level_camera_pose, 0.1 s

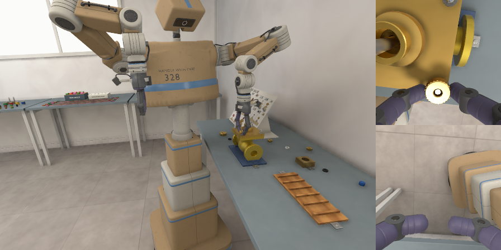R -169 188 663, 0 100 0, -14 0 99, 18, tips 0 -18 131, 0 17 131. L 241 344 842, 0 100 0, 28 0 -96, 21, tips 0 18 146, 0 -19 146. Base. Camera 504, -2 34 94, 100 5 0
R458547416500600500486500599018t500500500i500500500 L560586461500600500528500404021t500500500i500500500 B500500500

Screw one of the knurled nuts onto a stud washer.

Rt500499500 L560586461500600500478500402006t500493498i500510497
